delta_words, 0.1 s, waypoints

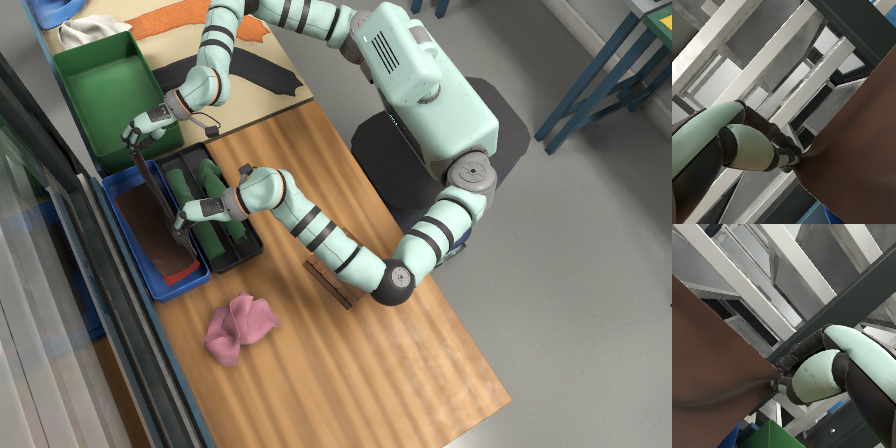R -339 957 583, -48 84 -27, -73 -55 -40, 0, tips 13 39 102, 17 46 105, 4 45 103. L -224 946 400, -54 82 -19, 78 57 27, 0, tips 13 -39 105, 18 -43 106, 3 -35 103. Base. Camera 1938, 8 91 40, 100 -8 0

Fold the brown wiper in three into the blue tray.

R left 12 down 11 near 6 tipaway 0t502513493i499487494m500496498 L left 8 down 13 near 4 cw 1 open 1t503479489i497518491m501504498 B500499500
